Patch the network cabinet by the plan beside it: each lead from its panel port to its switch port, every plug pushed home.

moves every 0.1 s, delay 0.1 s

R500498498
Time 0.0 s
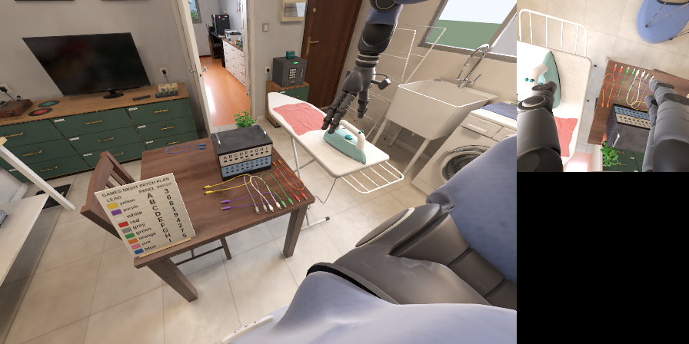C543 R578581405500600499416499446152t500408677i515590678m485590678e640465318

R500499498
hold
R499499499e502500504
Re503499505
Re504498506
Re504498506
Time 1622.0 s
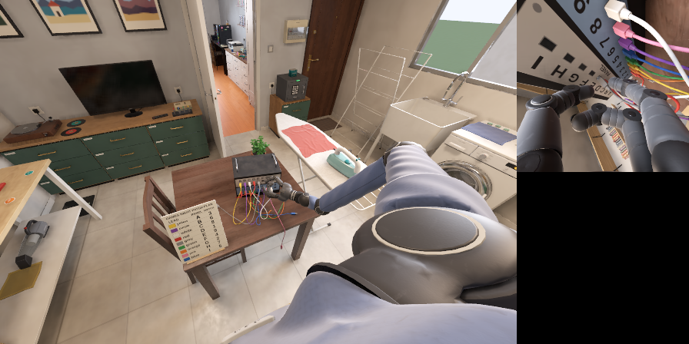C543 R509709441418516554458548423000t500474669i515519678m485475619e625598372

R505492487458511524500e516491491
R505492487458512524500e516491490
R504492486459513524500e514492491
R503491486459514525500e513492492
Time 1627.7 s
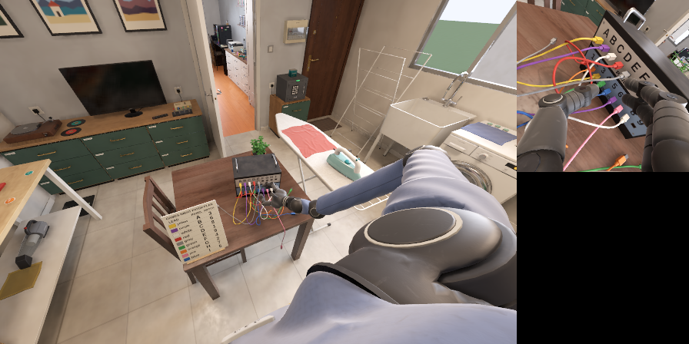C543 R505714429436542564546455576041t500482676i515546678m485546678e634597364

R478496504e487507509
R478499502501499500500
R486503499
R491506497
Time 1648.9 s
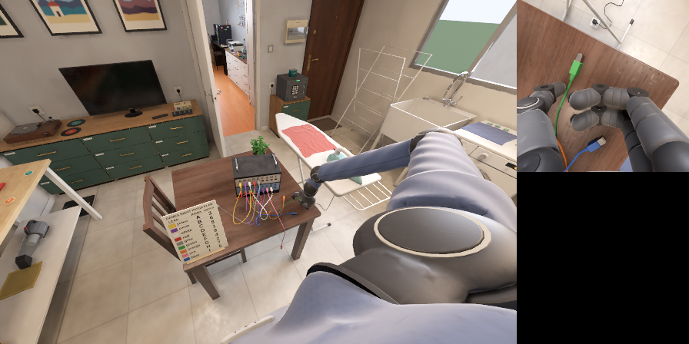C543 R571745430505596528573515434028t500424676i515475619m485475619e636583368

R501499498
hold
R500498499
Rt500502500
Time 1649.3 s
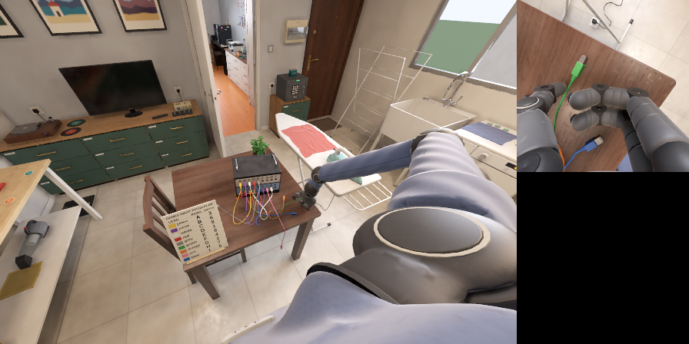C543 R572745429505596528573515434027t500425676i515475619m485475619e636583367

R498498499t500501500
R496498499
R492498499
R488498498e490502508
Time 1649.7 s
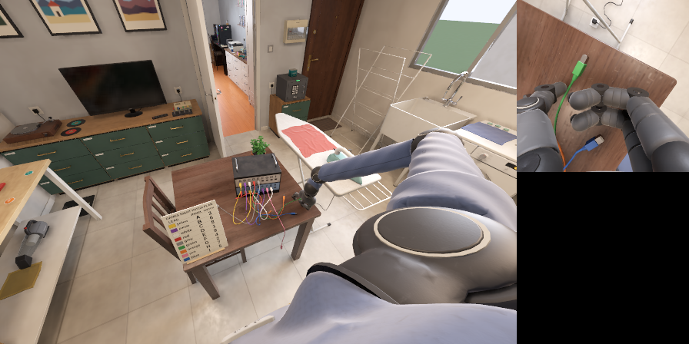C543 R571745429505596527573515434026t500426676i515475619m485475619e635584368

R484498497t500499500e489504508
R483498495t500501500
R486499490t500500501
R490498487
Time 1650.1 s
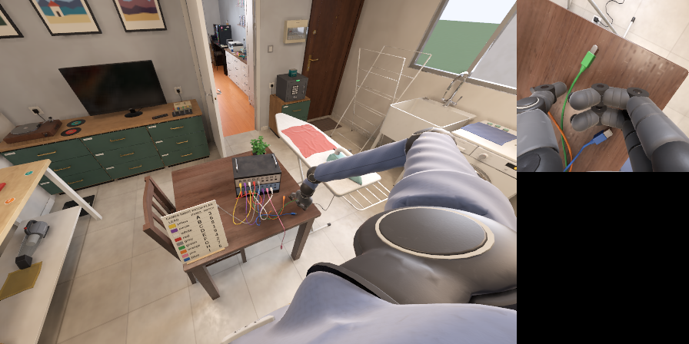C543 R565745428505596527573515434026t500426676i515475619m485475619e633585370

R496498484t500501500
R501499483t500501499
R505499483
R507499484
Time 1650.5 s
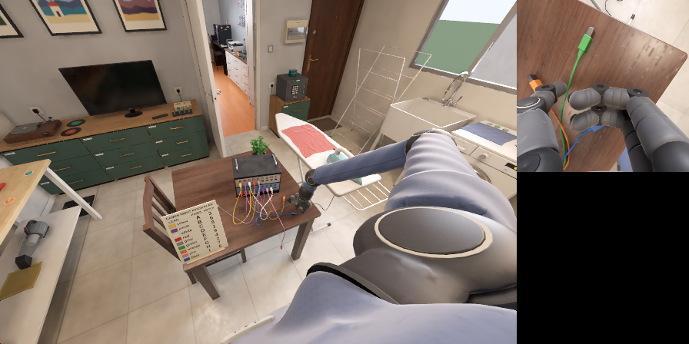C543 R564745422505596528573515434026t500426676i515475619m485475619e634585369

R508499484
R508498484t500499500
R508498485
R507498487
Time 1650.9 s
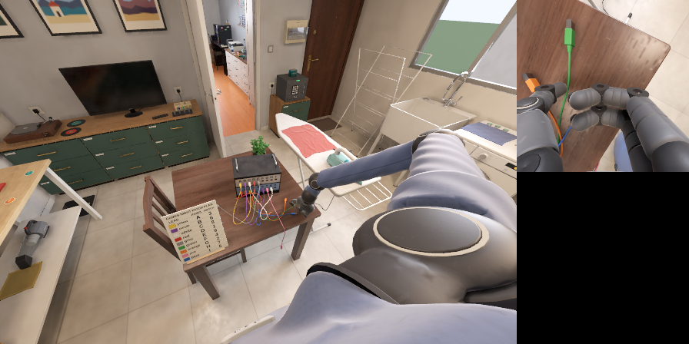C543 R567745416506596528573515433026t500426675i515475619m485475619e638583366

R505499491
R503499494
hold
Rt500500501
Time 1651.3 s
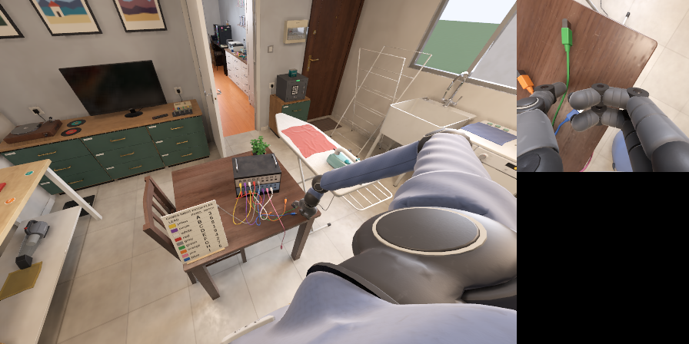C543 R569745413505596527573515433027t500425675i515475619m485475619e639582365

hold
Rt500501500
R500498499500500499500t500502499
R498495501t500501500
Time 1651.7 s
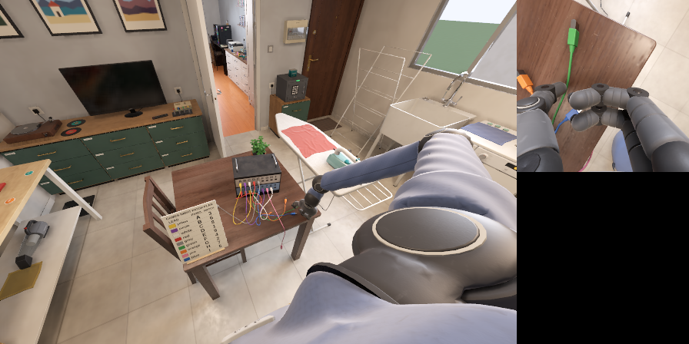C543 R569745413505596527573515434027t500425676i515475619m485475619e639582365

R494490505t500499500
R500486508
R512483509
R528484508
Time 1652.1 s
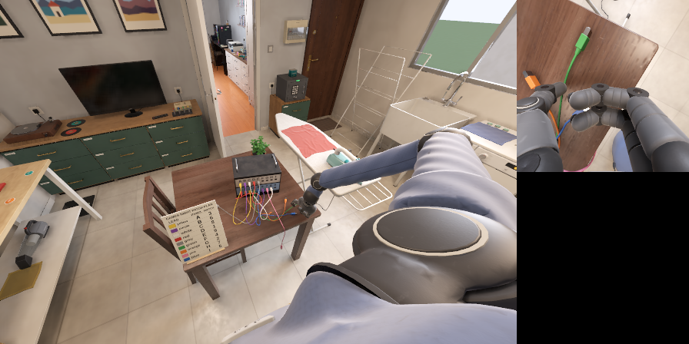C543 R570742415506596527573514434027t500425676i515475619m485475619e641580364

R540489507
R543496507
R539501507
R527503506
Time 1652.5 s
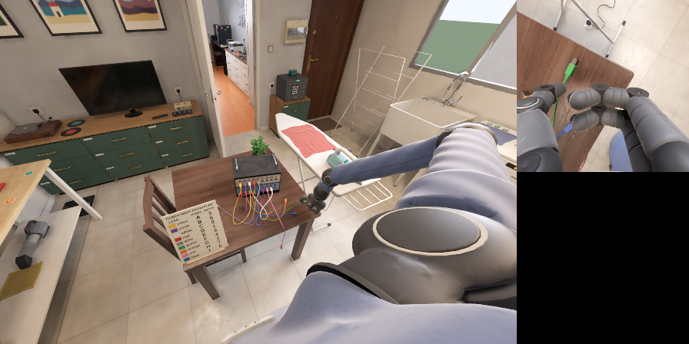C543 R585739419506596527573514434027t500425676i515475619m485475619e647574359

R513501503
hold
hold
hold
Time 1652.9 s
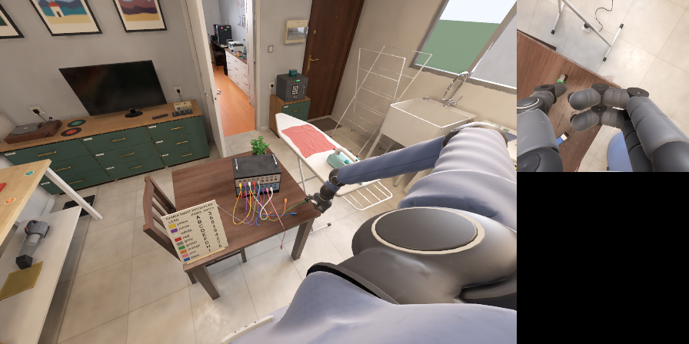C543 R591740420506596527573514434027t500425676i515475619m485475619e648573358

R501499498
R503504496
R505510493
R504513494
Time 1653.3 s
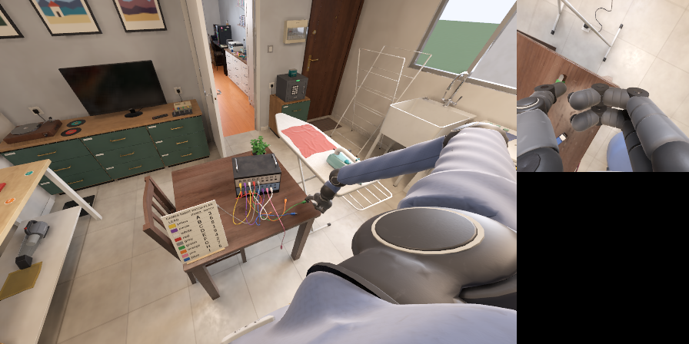C543 R591741420506596527573514433027t500425676i515475619m485475619e648574358

R502511496
R500505498
hold
Rt500501500
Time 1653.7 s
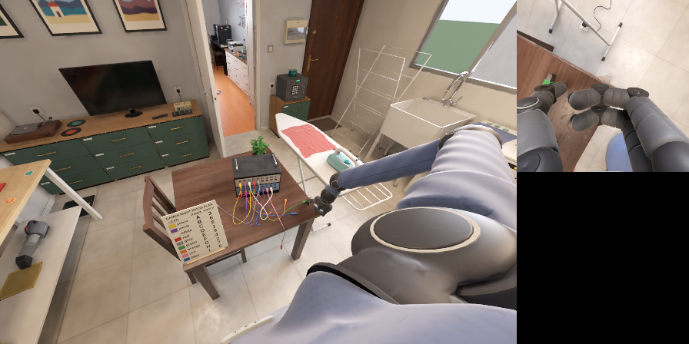C543 R592745419506596527573514434027t500425676i515475619m485475619e647576358

Rt500503500
R499499499t500502500
R499499501t500502499
R498499502t500501499
R496499506t500499498
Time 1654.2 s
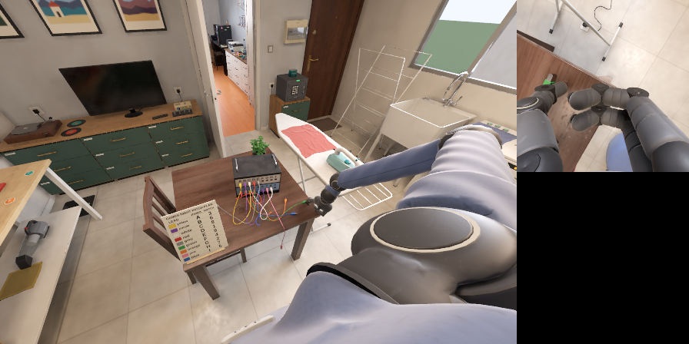C543 R592745419506596528573515434025t500427675i515475619m485475619e647576359

R494499510t500500498
R492498513t500501499e490505510
R491497514t500501501
R491497514t500500502
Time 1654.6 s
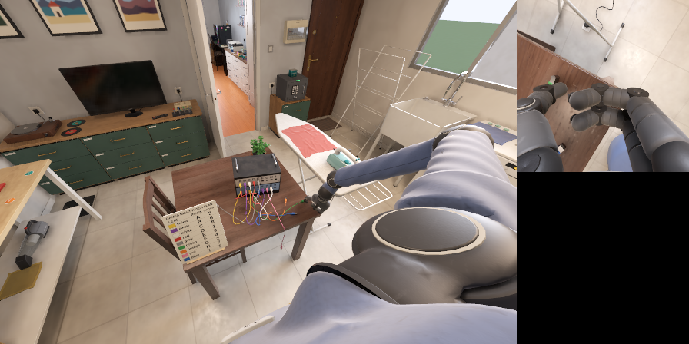C543 R589745425506596528573515434024t500428673i515475619m485475619e644577361

R491498513t500499502
R490499513
R490499513t500500501
R489499512t500503500
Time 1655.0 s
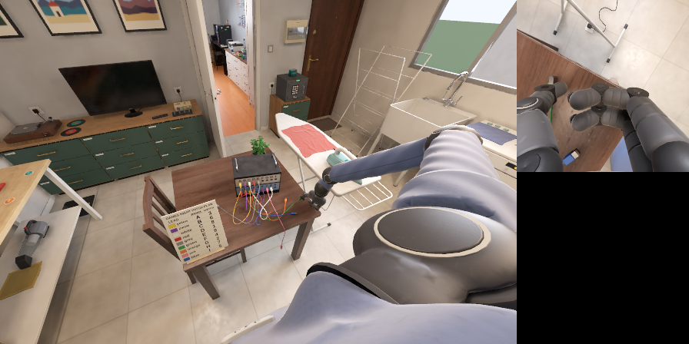C543 R585745431506596528573515434025t500427675i515475619m485475619e641579364

R487499512
R487499512t500501499
R488499511t500499498
R488499510t500498498
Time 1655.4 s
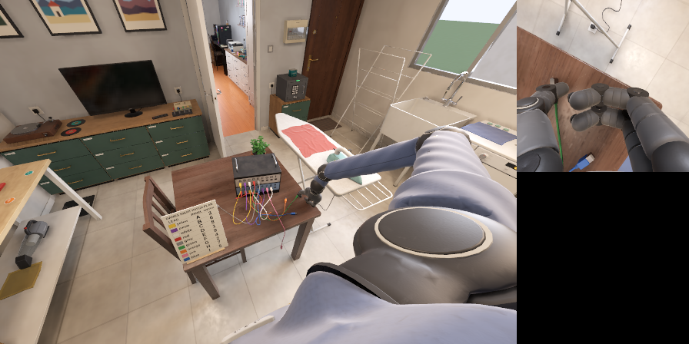C543 R580745436506596528573515434023t500429674i515475619m485475619e637582367

R489498508t500499498
R492498506t500501499
R496498503t500500501
R498498500t500499502
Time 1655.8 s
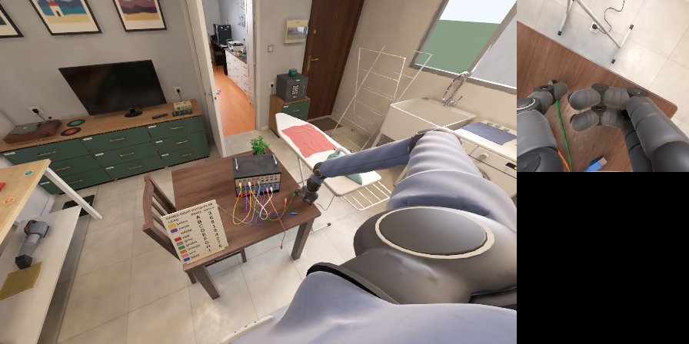C543 R577745439506596527573514434023t500429673i515475619m485475619e634583369

R499498499
Rt500499502
Rt500501502
Rt500503502
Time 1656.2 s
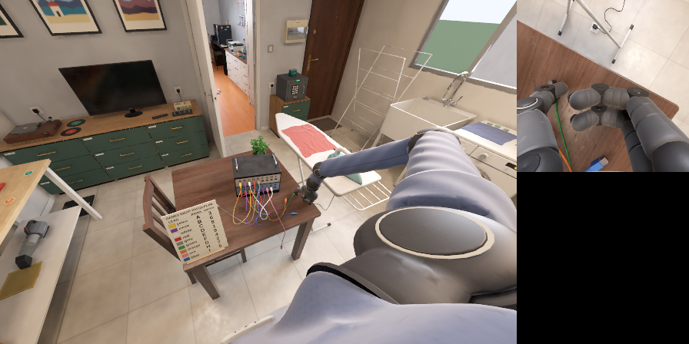C543 R577745439506596528573515434025t500428675i515475619m485475619e634583369

Rt500504501
R501498498t500503499
R504495496t500499498
R507488494t500496497
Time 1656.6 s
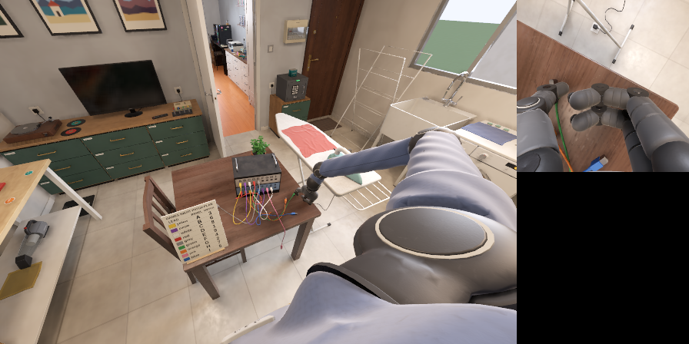C543 R577744439506596528573515434022t500430675i515475619m485475619e635583368

R509479493t500497499
R509472494t500498501
R506468496
R503472498
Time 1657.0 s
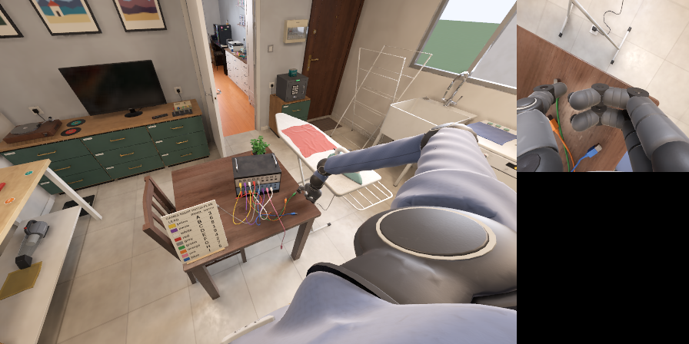C543 R581734437506596528573515434026t500426675i515475619m485475619e641576364

R501483499t500499501
hold
hold
hold
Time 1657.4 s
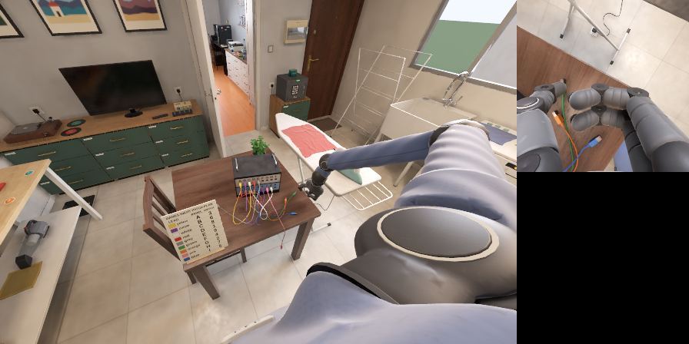C543 R581730437506596528573514434027t500425676i515475619m485475619e643575363

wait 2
Rt500506500i500504510
Rt500522504i500507513
Rt500525504i500507513
Rt500525503i500508513
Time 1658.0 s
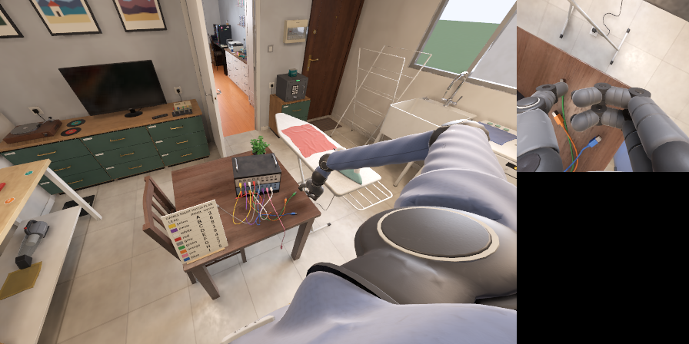C543 R581730437506596527573514434017t500437678i515479629m485475619e642575363

Rt500519501i500509512
Rt500513500i500510512
Rt500508499i500510511
Ri500508509
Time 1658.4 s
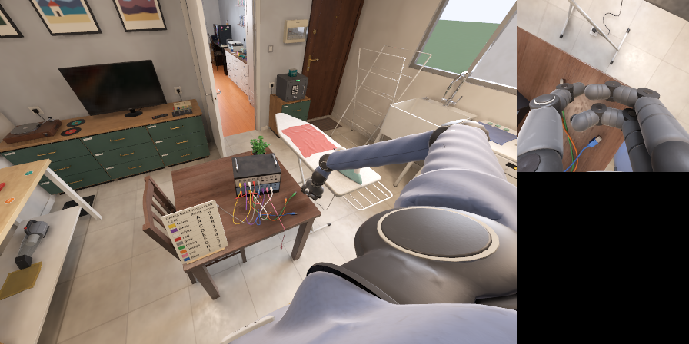C543 R581730437506596527573514434000t500460680i515489643m485475619e642575363

Rt500503499i500505508
Rt500503499i500504507
Rt500503499i500503506
Rt500502499i500503506
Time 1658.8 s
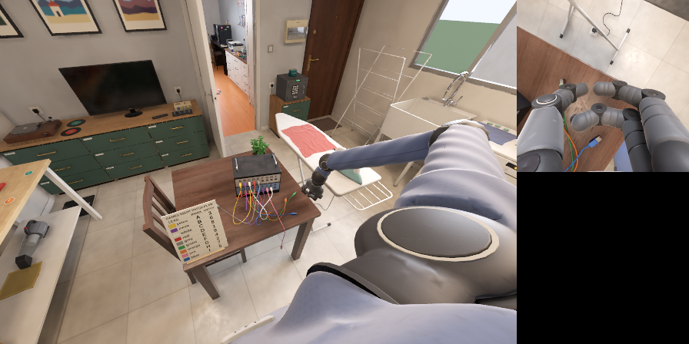C543 R581730437506596527573514434000t500464678i515496653m485475619e642575363

Rt500489498i500494502
Rt500489498i500503505
Rt500504498i500505506
Rt500511498i500508507
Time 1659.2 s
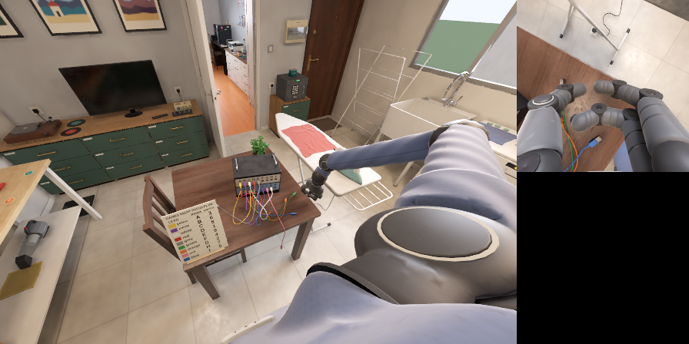C543 R581730437506596527573514434006t500456676i515497659m485475619e642575363

Rt500512498i500506506
Rt500508498i500505505
Rt500507498i500504505
Rt500506497i500504505
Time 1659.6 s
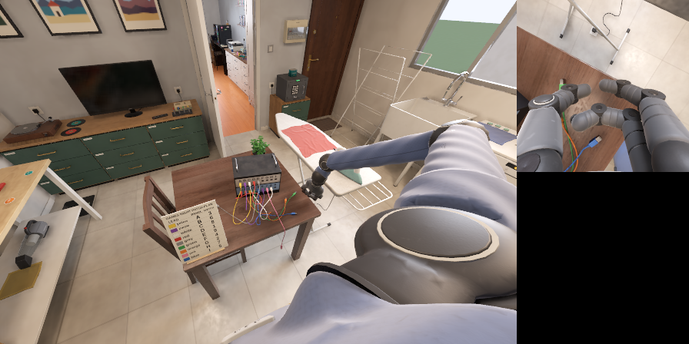C543 R581730437506596527573514434000t500470674i515505667m485475619e642575363

Rt500505497i500504505
Rt500504497i500505504
Rt500504497i500505504
Rt500504497i500505504
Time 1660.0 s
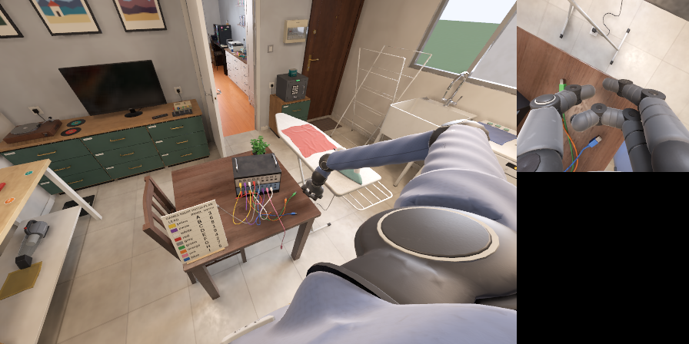C543 R581730437506596527573514434000t500477671i515510673m485475619e642575363

Ri500504504
R497498500500501499500i500504504
R487498505503507494500
R475499512507513489500i500501501e463521529
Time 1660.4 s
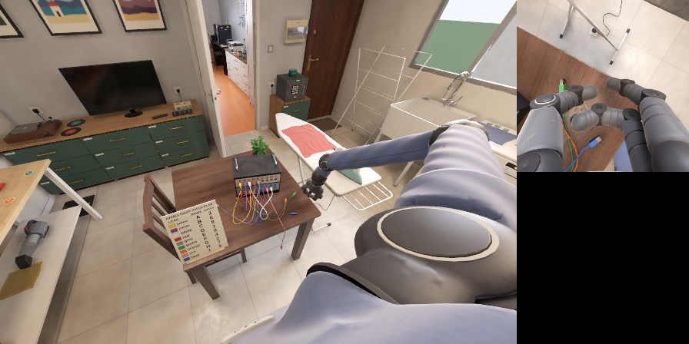C543 R580730437508596528572514432000t500480668i515516678m485475619e640576366

R468502515510516486500t500500501e451531535
R468504516511517485500e442539535
R469506514511517485500
R471505513512515486500t500499500
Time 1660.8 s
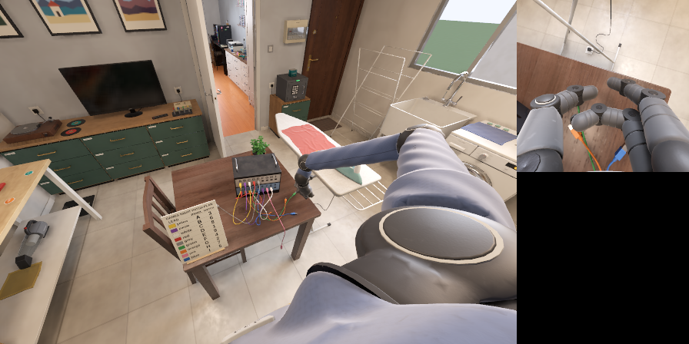C543 R569732444532588535558512419000t500480669i515516678m485475619e619590379

R472505513512514487500
R474508512510511489500
R477511510508509491500
R486508506506506493500
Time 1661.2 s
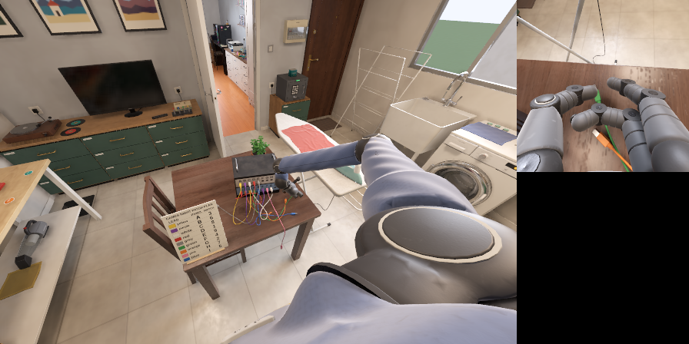C543 R559736450551576540545516412000t500479669i515516678m485475619e595604387

R493502502
hold
hold
hold
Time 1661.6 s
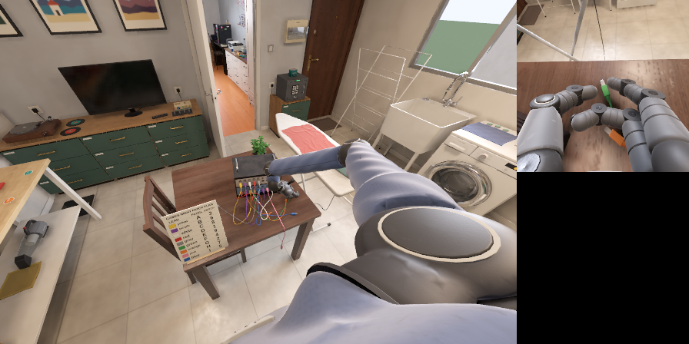C543 R557737451556572541542518411000t500479669i515516678m485475619e590607387

R498505498
R496511497
R497513497
R499510498501500500500
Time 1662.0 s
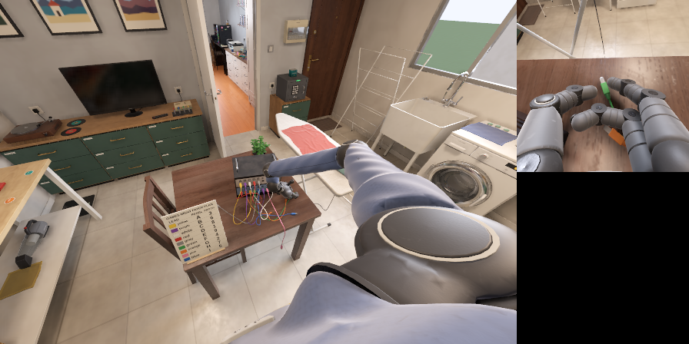C543 R556741451556572541542518411000t500479669i515516678m485475619e587609387

R500506499
R501501500
hold
R501498500
